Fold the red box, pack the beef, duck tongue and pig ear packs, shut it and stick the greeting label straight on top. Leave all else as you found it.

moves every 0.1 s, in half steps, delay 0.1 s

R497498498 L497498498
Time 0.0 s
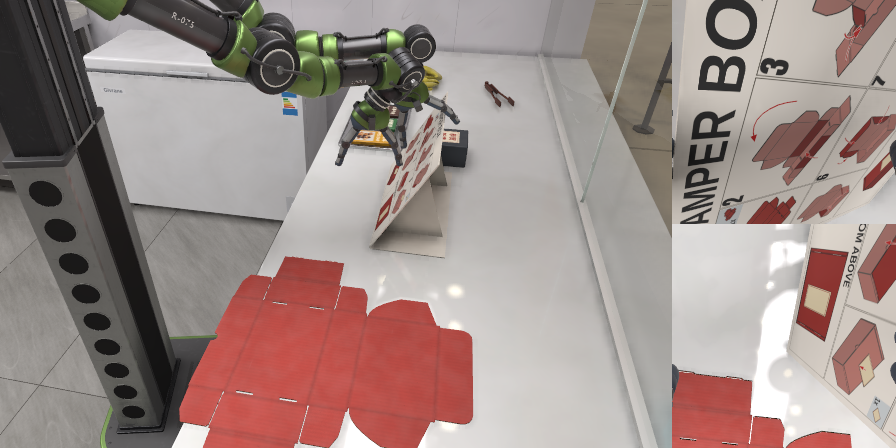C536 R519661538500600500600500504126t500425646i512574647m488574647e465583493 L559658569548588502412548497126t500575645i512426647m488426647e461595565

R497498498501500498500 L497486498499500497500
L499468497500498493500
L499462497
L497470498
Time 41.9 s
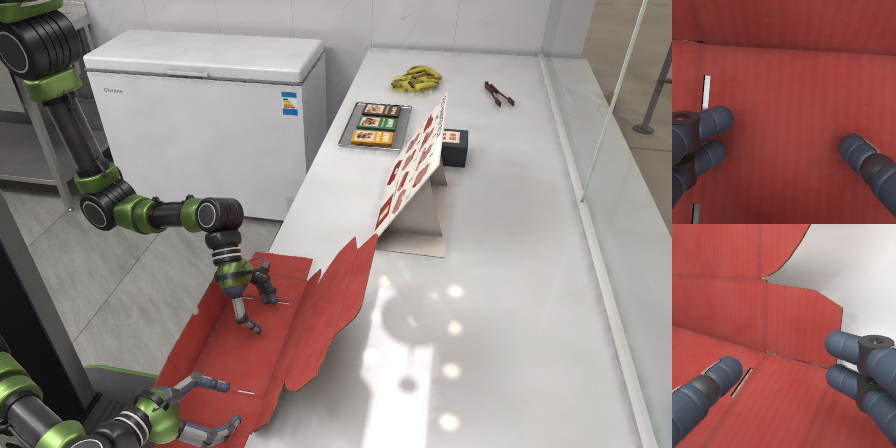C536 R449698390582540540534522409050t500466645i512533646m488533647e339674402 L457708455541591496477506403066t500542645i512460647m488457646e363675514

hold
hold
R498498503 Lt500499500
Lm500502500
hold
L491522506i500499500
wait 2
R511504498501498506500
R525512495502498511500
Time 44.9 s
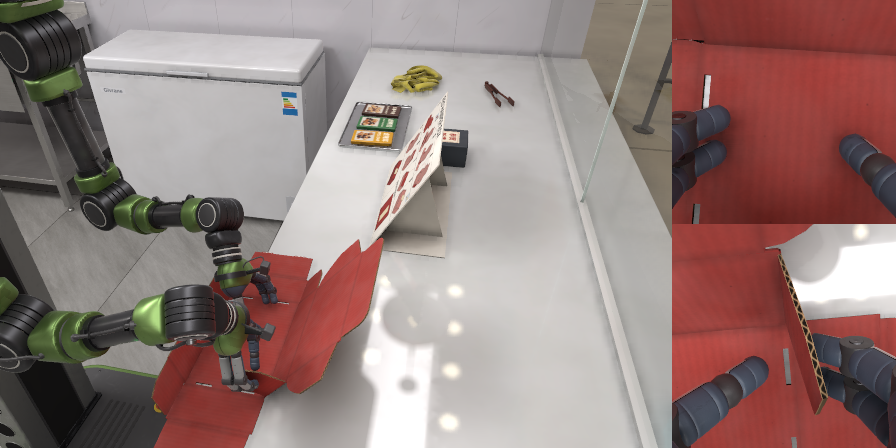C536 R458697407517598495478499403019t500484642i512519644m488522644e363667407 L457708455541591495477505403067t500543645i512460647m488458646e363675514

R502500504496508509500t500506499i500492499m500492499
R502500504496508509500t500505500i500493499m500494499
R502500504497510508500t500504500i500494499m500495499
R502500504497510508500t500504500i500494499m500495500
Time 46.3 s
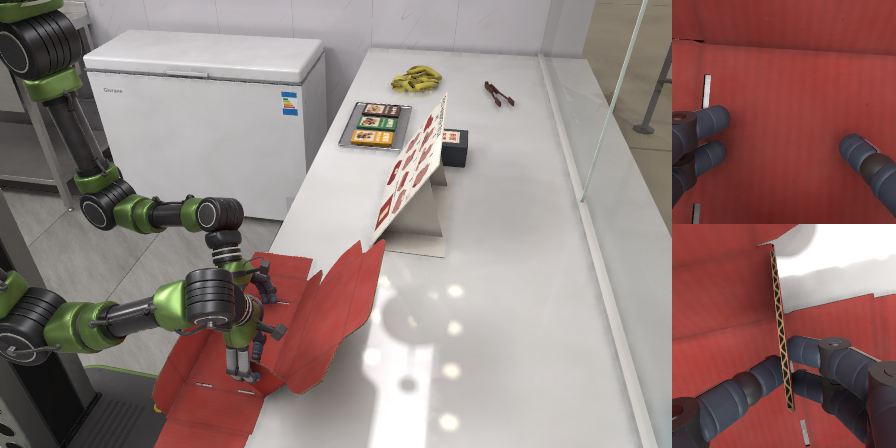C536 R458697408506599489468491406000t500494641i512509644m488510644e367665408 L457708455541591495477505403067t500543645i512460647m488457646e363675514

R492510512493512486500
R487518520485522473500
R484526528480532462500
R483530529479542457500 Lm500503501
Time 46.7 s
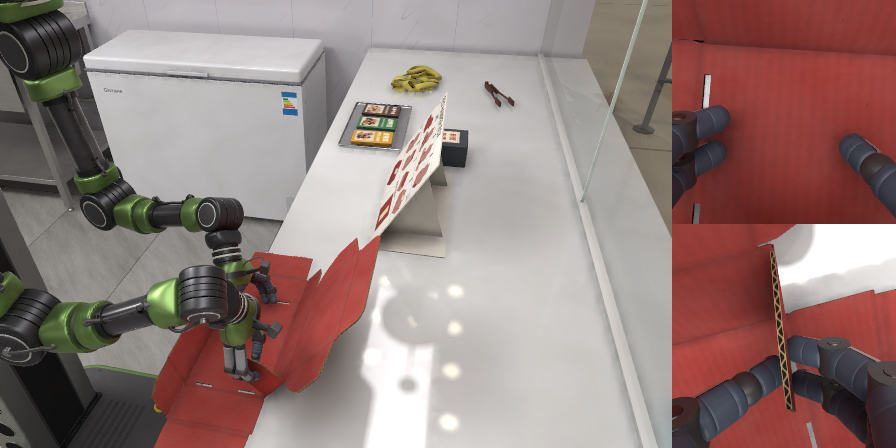C536 R457698410513598483460490409000t500494641i512509645m488510644e359669411 L457708455541591495477505403067t500543645i512460647m488458646e363675514

R486532527481546453500 Li500501500
R492532526482550452500 Lt500497500
R494532523485548454500 Lt500496500
R498534518491536463500 Li500501500m500503500
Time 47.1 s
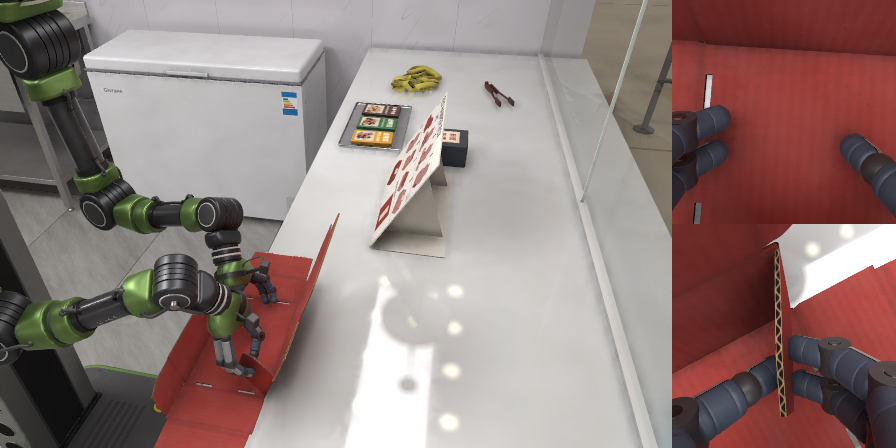C536 R456702414530590468436494423000t500494641i512509645m488509644e343674414 L457708456542591495478505403067t500543645i512460647m488458646e363675514

R500536510495522475500
R502540504 Lt500497500
R501540498i500491497m500496499 Lm500502501
R502536497
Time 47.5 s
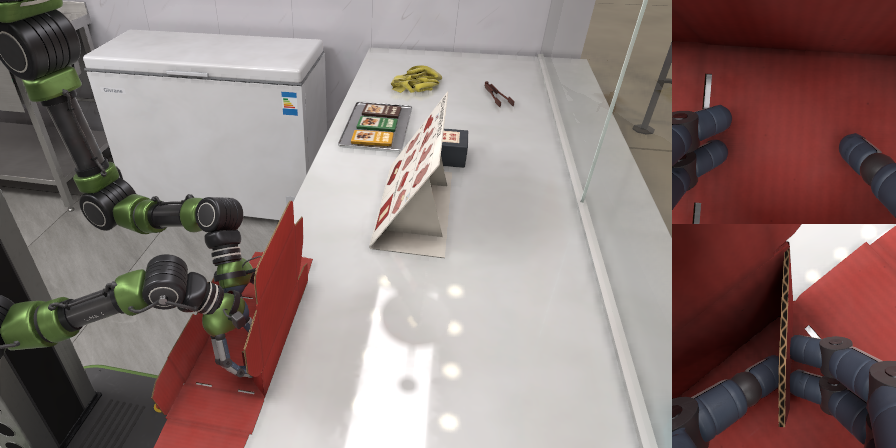C536 R455706416537584461426501432000t500494641i512511645m488508643e338675415 L457708456542591495478505403066t500543645i512461647m488458646e363675514

R502530497 Lt500498501i500499500
R501524498
hold
hold
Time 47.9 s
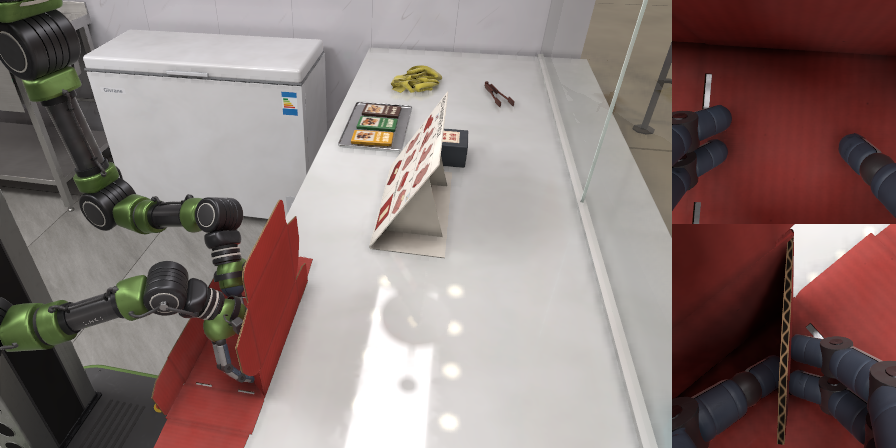C536 R456708416538584460426502432000t500494641i512511645m488508643e337675415 L457708455542591496478506403066t500543645i512460647m488458646e363675514

hold
L491502506t500499500m500501500
L488476507t500504501i500494501m500496501
L486434507t500514501i500485501m500486501
L488394507t500520500i500479500m500480500
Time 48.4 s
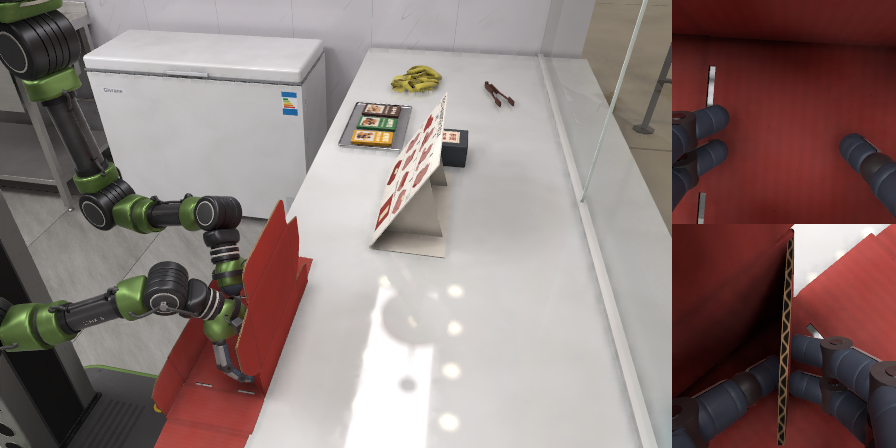C536 R456708416538584460426501432000t500494641i512511645m488508643e337675415 L455706456540592497477506403075t500547646i512454648m488454647e363675514

L492388526499496502500t500517499i500483499m500483499
L500404553497492505500t500510499
L511436590495486511500
L518462619493480514500
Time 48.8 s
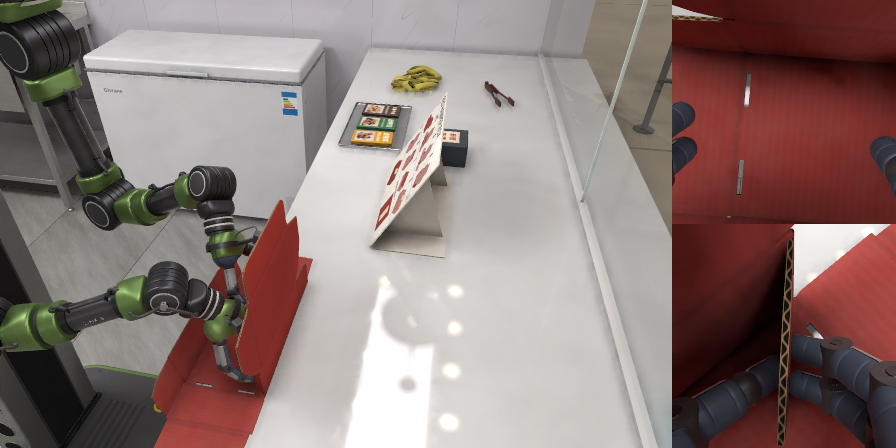C536 R456708416538584460426501432000t500494641i512511645m488508643e337675415 L454690463539592496480504402108t500564645i512438647m488438647e365674514

L523480637492476516500
L525488645492474516500i500499500
L527490646492474516500
L530494641492474519500
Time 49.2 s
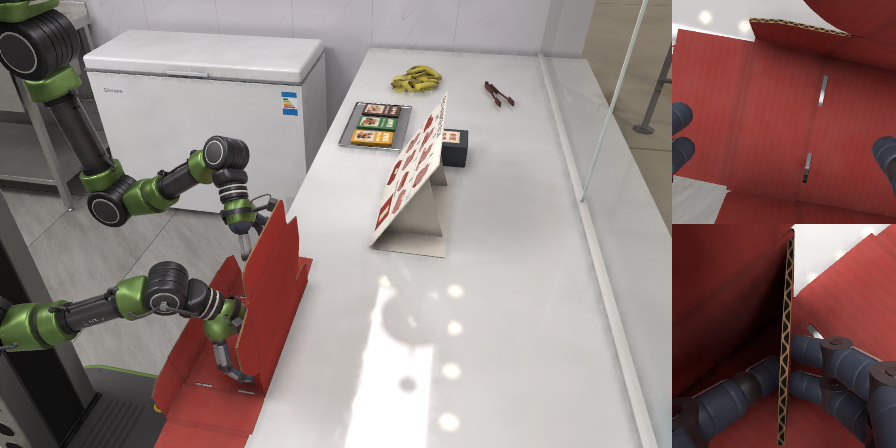C536 R456708416538584460426501432000t500494641i512511645m488508643e337675415 L458687485531595496493498400109t500564645i512437647m488437646e367674518

L544502624496472524500
L564512601500470529500
L592526567506464538500
L612536537511462544500
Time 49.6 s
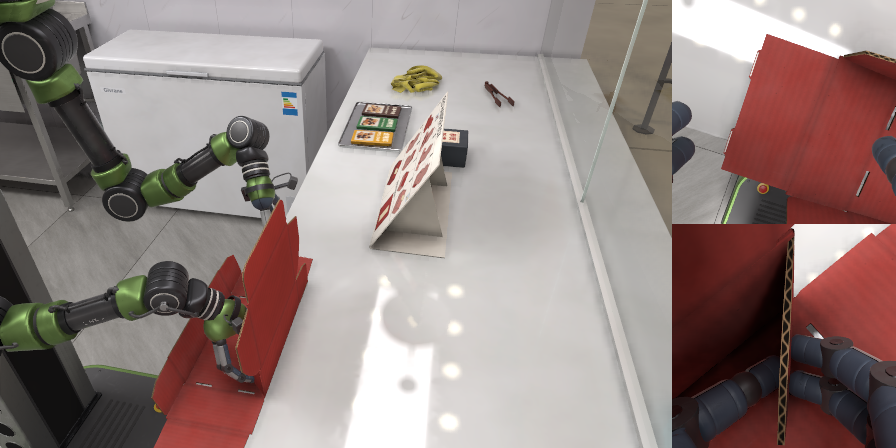C536 R456708416538584460426501432000t500494641i512511645m488508643e337675415 L466688503517598498510496401109t500564645i512437647m488437646e377672521

L608538515512464542500
L590532503510472536500
L558520500507482522500
L530510499
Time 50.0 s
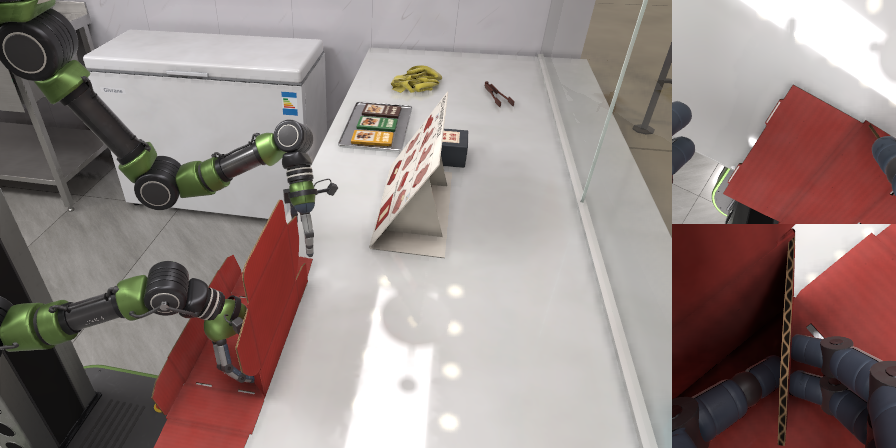C536 R456708416538584460426501432000t500494641i512511645m488509643e337675415 L480694505496600504526505404109t500564645i512437647m488437646e396663520

hold
hold
hold
hold
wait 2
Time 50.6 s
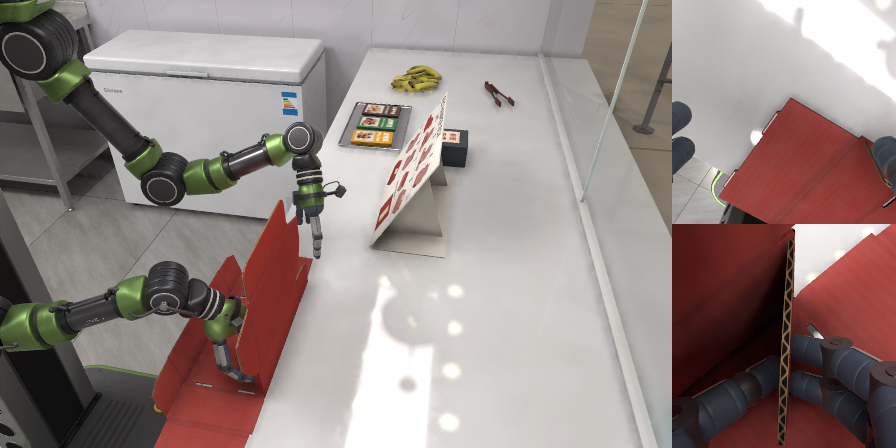C536 R456708416538584460426501432000t500494641i512511645m488509643e337675415 L482694505494600505528506404109t500564645i512437647m488437646e398662520

L499502497
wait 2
L500516493
L498532484
L495548472
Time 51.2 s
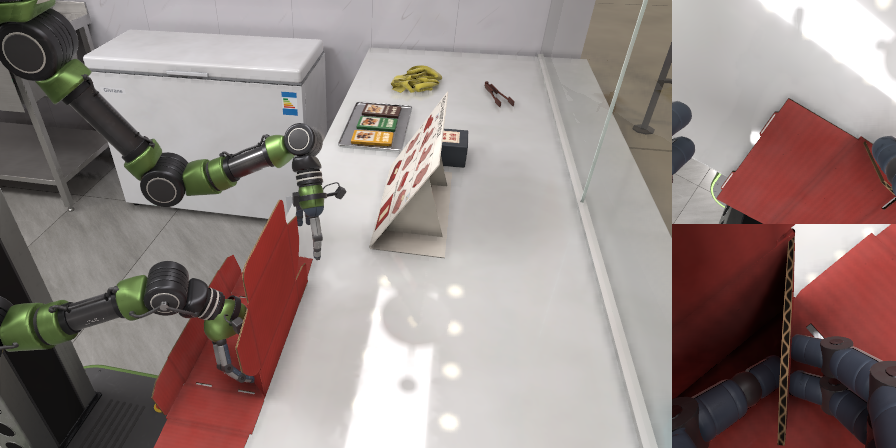C536 R456708416538584460426501432000t500494641i512511645m488509643e337675415 L482696504494600505528506404109t500564645i512437647m488437646e397663520

L493554461
L483546454
L471532457499502497500
L451520476498504492500
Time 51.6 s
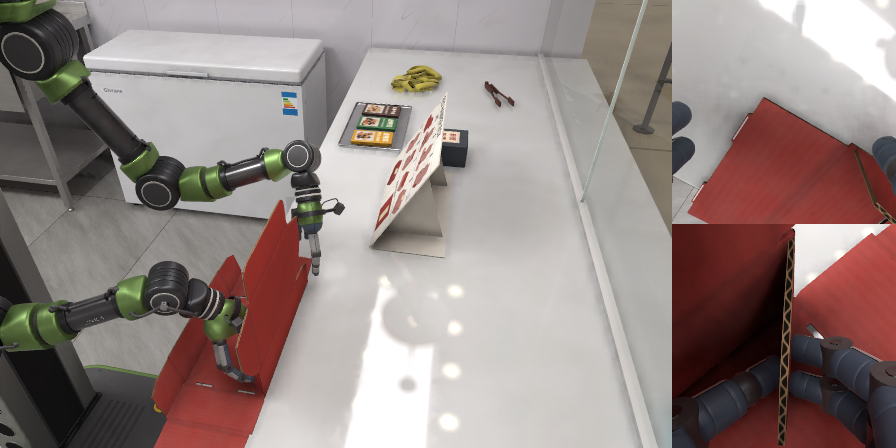C536 R456708416538584460426501432000t500494641i512511645m488509643e337675415 L480704498494600505527506404109t500564645i512437647m488437646e394665518

L432512493496508488500
L419508498496512485500
L415506490496516481500
L421506471496520478500
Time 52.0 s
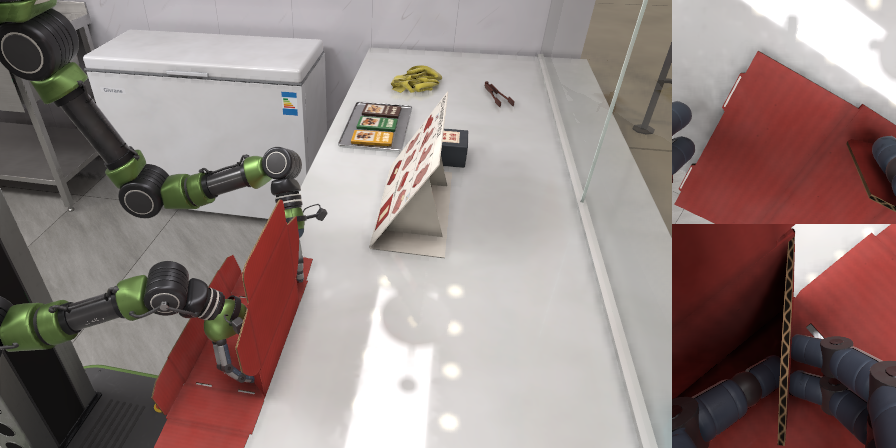C536 R456708416538584460426501432000t500494641i512511645m488509643e337675415 L469705496503600503523502403110t500564645i512437647m488437646e380671518

L430506450496522473500
L448506434495526465500
L467506424495526458500
L487506419496526452500
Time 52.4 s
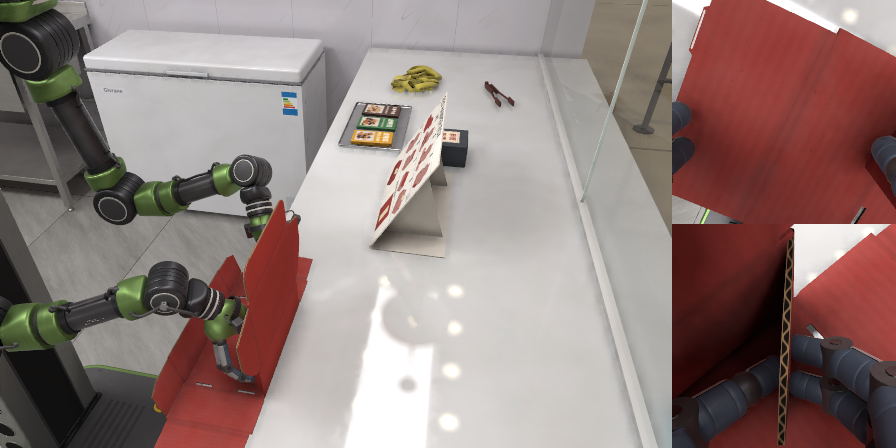C536 R456708416538584460426501432000t500494641i512511645m488509643e337675415 L460706488520598499510497401109t500563646i512437647m488437646e365675518

L504506416498524450500
L523504419498522450500t500502500
L534504424497518454500
L535502441498512464500t500503499
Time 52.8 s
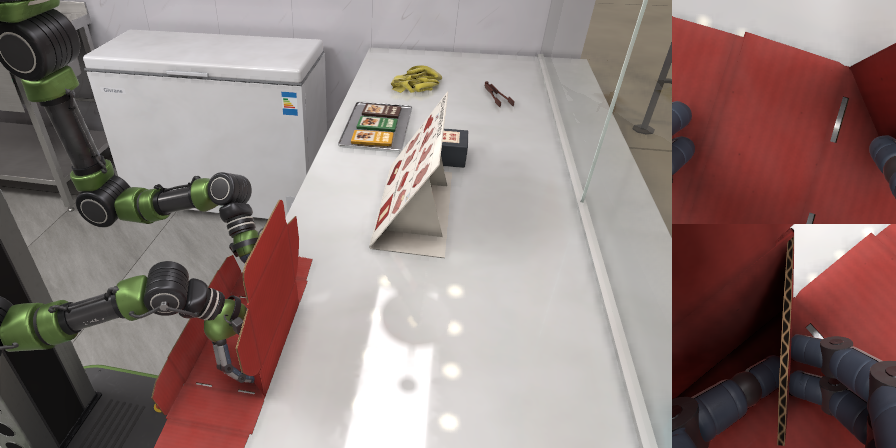C536 R456708416538584460426501432000t500494641i512511645m488508643e337675415 L463707475545589495497496400109t500563646i512437647m488437646e358676518

L525500464
L501496498498500499500
L479492531499494519500
L467488560501488534500
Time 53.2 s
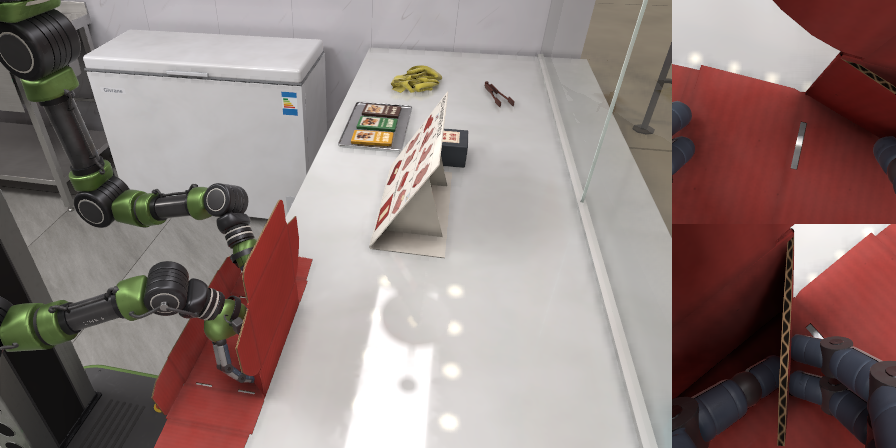C536 R456708416538584460426501432000t500494641i512511645m488508643e337675415 L465706472549587493495495400111t500565645i512437647m488437646e357676518

L467482574503484546500
L478478582504478551500
L490472585505476554500
L510466584505474549500t500499501
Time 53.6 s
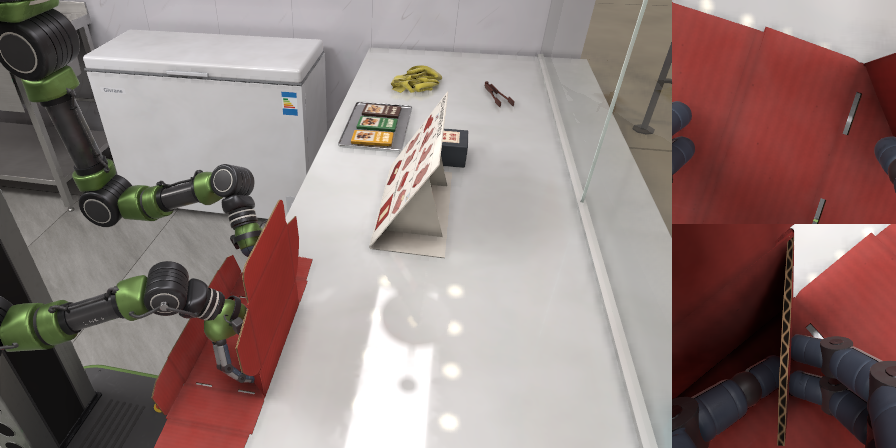C536 R456708416538584460426501432000t500494641i512511645m488508643e337675415 L460703484527596498506496400111t500565645i512437647m488437646e363675518

R500516500 L521460579505476542500
R500510500 L493454570503484524500
R500502500 L452452560501492506500
R498496499 L414452553500500493500
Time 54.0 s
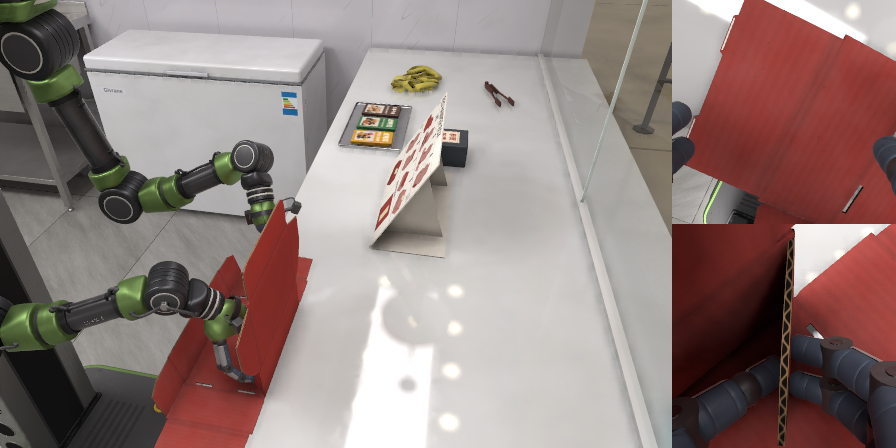C536 R456708416537584460426501432000t500494641i512511645m488509643e337675415 L459697496511599501516499401110t500564646i512437647m488437646e370674519

R498490499 L395452547499502487500
L389456546498504484500
R500496500i500492497m500495498 L386460543497504486500
R500506500 L382474538
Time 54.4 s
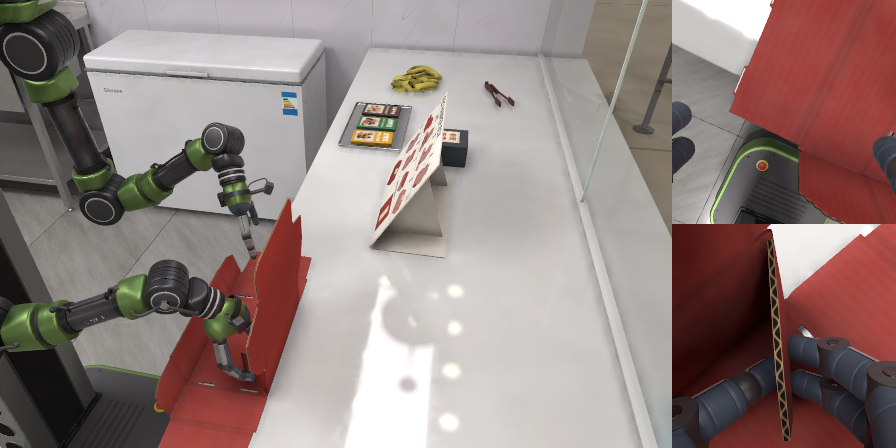C536 R456707416537584461426501432000t500493642i512509645m488509644e337675415 L443690503519598499515497401110t500564646i512437647m488437646e353676521

R500514500 L384488532499502494500
R498520499 L397500524
R498520499 L417504519
R498520499 L447504510
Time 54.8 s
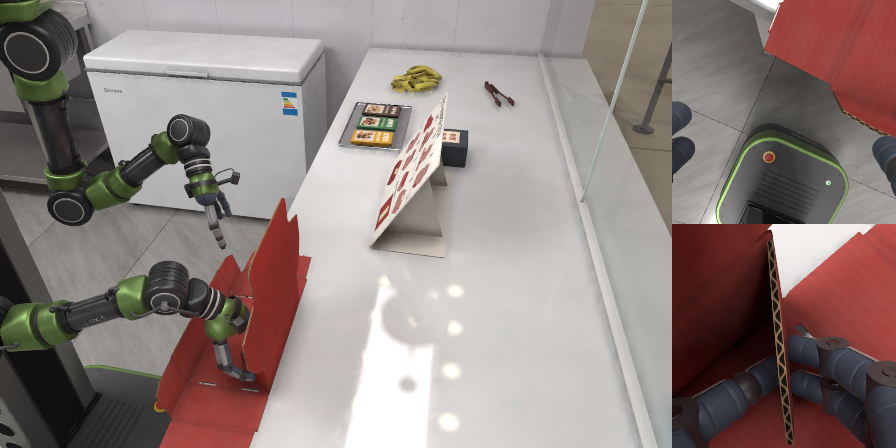C536 R456708416538584461426501432000t500494641i512509645m488509643e337675415 L426688507522598499514496401110t500564646i512437647m488437646e336675520

hold
hold
hold
hold
L500520500500498500500
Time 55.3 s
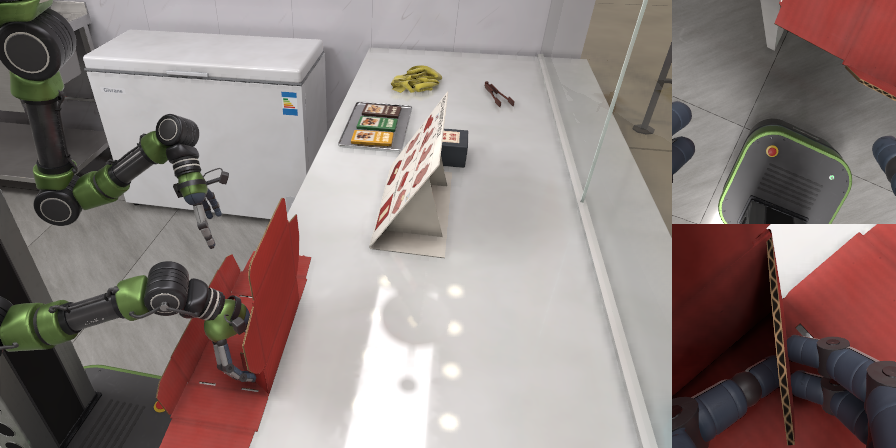C536 R456708416538584460427501432000t500494641i512509645m488509643e337675415 L422689508521598499514496401110t500564646i512437647m488437646e332674519

L503540499500496500500
L507568497
L514586497500494500500
L525590495
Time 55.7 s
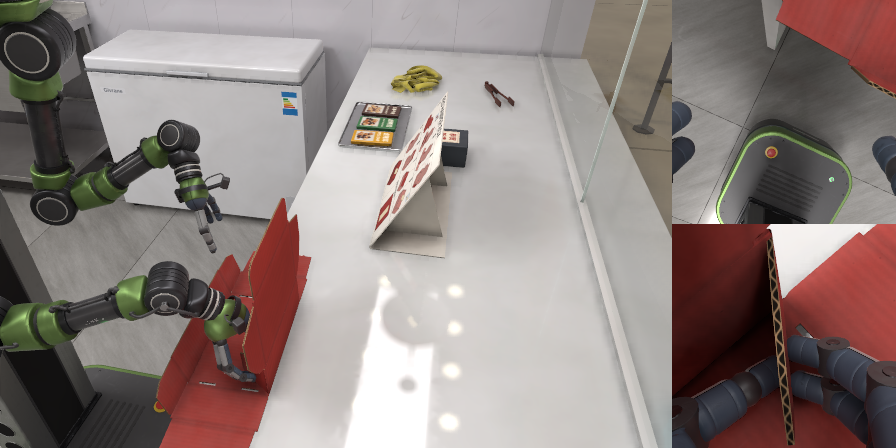C536 R456708416538584460427501432000t500494641i512509645m488509643e337675415 L423695508521598499515496401110t500564646i512437647m488437646e329674519

L536580493502498501500
L553546490502498504500
L569514487502500508500
L579490479502500511500
